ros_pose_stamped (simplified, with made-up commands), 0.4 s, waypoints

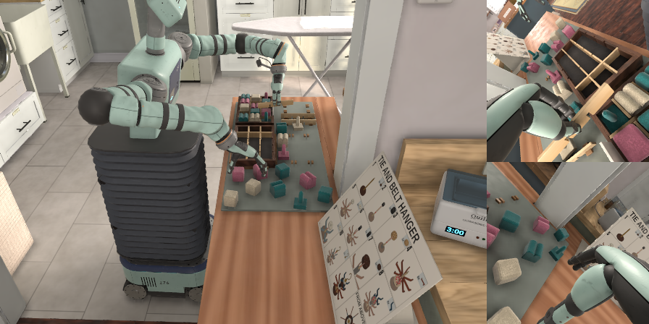R 416 -418 144, 0 0 -100, 100 0 0, 81, tips 13 -10 103, 18 89 104, 3 90 105. L 497 96 120, -1 15 -99, -9 98 15, 0, tips 13 -33 105, 18 -47 105, 3 -46 106. Base. Camera 499 -1385 849, -8 82 -57, 100 8 -3
right_pose: {position: {x: 0.4158, y: -0.4183, z: 0.1440}, orientation: {x: -0.707, y: -0.707, z: 0.001, w: 0.001}}
right_gripper: {position: 0.0806}
right_thumb: {thumb_x: 0.0126, thumb_y: -0.0103, thumb_z: 0.1033}
right_index: {index_x: 0.0178, index_y: 0.0890, index_z: 0.1043}
right_middle: {middle_x: 0.0034, middle_y: 0.0896, middle_z: 0.1053}
left_pose: {position: {x: 0.4967, y: 0.0963, z: 0.1197}, orientation: {x: 0.046, y: -0.996, z: -0.075, w: 0.001}}
left_gripper: {position: 0.0005}
left_thumb: {thumb_x: 0.0127, thumb_y: -0.0333, thumb_z: 0.1051}
left_index: {index_x: 0.0180, index_y: -0.0469, index_z: 0.1054}
left_middle: {middle_x: 0.0030, middle_y: -0.0458, middle_z: 0.1058}
base: {forward: 0.0000, left: 0.0000, turn_left: 0.000}

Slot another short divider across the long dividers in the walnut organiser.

right_pose: {position: {x: 0.4157, y: -0.4188, z: 0.1438}, orientation: {x: -0.707, y: -0.707, z: 0.001, w: 0.001}}
left_pose: {position: {x: 0.4244, y: -0.0501, z: 0.0978}, orientation: {x: 0.021, y: -0.992, z: -0.122, w: 0.001}}
left_gripper: {position: 0.0000}
left_thumb: {thumb_x: 0.0123, thumb_y: -0.0416, thumb_z: 0.1027}
left_index: {index_x: 0.0174, index_y: -0.0426, index_z: 0.1032}
left_middle: {middle_x: 0.0035, middle_y: -0.0429, middle_z: 0.1047}
base: {forward: 0.0000, left: 0.0001, turn_left: 0.000}
